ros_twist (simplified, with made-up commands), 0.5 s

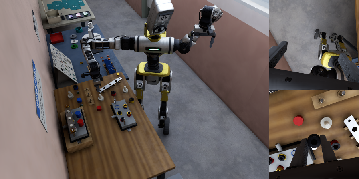R 378 -383 1028, 0 -1 -100, -90 -43 0, 27. L 274 296 1381, 0 0 -100, 0 -100 0, 110. Base. Camera 1439 64 2097, -71 -12 -70, -14 99 -3

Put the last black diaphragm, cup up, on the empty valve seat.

right_twist: {linear: {x: 0.077, y: 0.215, z: -0.011}, angular: {x: 0.01, y: 0.01, z: 0.27}}
right_gripper: {position: 0.024}
left_twist: {linear: {x: 0.000, y: 0.000, z: 0.000}, angular: {x: 0.00, y: 0.00, z: 0.00}}
left_gripper: {position: 0.110}
cmd_vel: {linear: {x: 0.000, y: 0.000}, angular: {z: 0.000}}
